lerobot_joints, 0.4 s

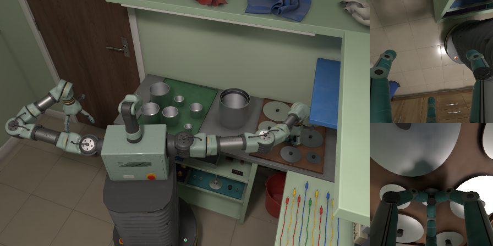R joints 98 93 -95 50 -130 113 -45, 237 -795 14, 0 0 -100, -82 58 0, 16, tips 0 -16 133, 14 8 134, -13 7 134. L joints 121 80 -92 132 -117 136 -85, 294 369 143, 0 0 -100, 0 -100 0, 142, tips 0 82 147, 71 -41 147, -71 -41 147. Torso joints 237. Base. Camera -839 -258 1351, 68 3 -74, 0 -100 -3
{"right_j1.pos": 98.5, "right_j2.pos": 92.9, "right_j3.pos": -94.9, "right_j4.pos": 49.9, "right_j5.pos": -129.5, "right_j6.pos": 112.7, "right_j7.pos": -44.5, "right_grip.pos": 11, "right_thumb_x.pos": 0.0, "right_thumb_y.pos": -16.0, "right_thumb_z.pos": 133.0, "right_index_x.pos": 14.2, "right_index_y.pos": 7.8, "right_index_z.pos": 133.5, "right_middle_x.pos": -13.3, "right_middle_y.pos": 7.4, "right_middle_z.pos": 133.6, "left_j1.pos": 120.7, "left_j2.pos": 80.0, "left_j3.pos": -92.2, "left_j4.pos": 132.3, "left_j5.pos": -117.4, "left_j6.pos": 135.7, "left_j7.pos": -85.0, "left_grip.pos": 100, "left_thumb_x.pos": 0.0, "left_thumb_y.pos": 82.0, "left_thumb_z.pos": 146.6, "left_index_x.pos": 71.1, "left_index_y.pos": -41.0, "left_index_z.pos": 146.5, "left_middle_x.pos": -71.1, "left_middle_y.pos": -41.0, "left_middle_z.pos": 146.5, "t1.pos": 236.9, "forward.pos": 0.0, "left.pos": 0.0, "turn_left.pos": 0.0}

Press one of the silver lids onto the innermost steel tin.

{"right_j1.pos": 99.8, "right_j2.pos": 93.8, "right_j3.pos": -89.8, "right_j4.pos": 53.7, "right_j5.pos": -137.5, "right_j6.pos": 120.3, "right_j7.pos": -46.2, "right_grip.pos": 0, "right_thumb_x.pos": 0.0, "right_thumb_y.pos": -7.9, "right_thumb_z.pos": 127.5, "right_index_x.pos": 4.1, "right_index_y.pos": 2.8, "right_index_z.pos": 125.5, "right_middle_x.pos": -3.3, "right_middle_y.pos": 1.4, "right_middle_z.pos": 125.6, "left_j1.pos": 120.7, "left_j2.pos": 80.0, "left_j3.pos": -92.3, "left_j4.pos": 132.3, "left_j5.pos": -117.5, "left_j6.pos": 135.7, "left_j7.pos": -85.1, "left_grip.pos": 100, "left_thumb_x.pos": 0.0, "left_thumb_y.pos": 82.0, "left_thumb_z.pos": 146.6, "left_index_x.pos": 71.1, "left_index_y.pos": -41.0, "left_index_z.pos": 146.5, "left_middle_x.pos": -71.1, "left_middle_y.pos": -41.0, "left_middle_z.pos": 146.5, "t1.pos": 236.9, "forward.pos": 0.0, "left.pos": 0.0, "turn_left.pos": 0.0}
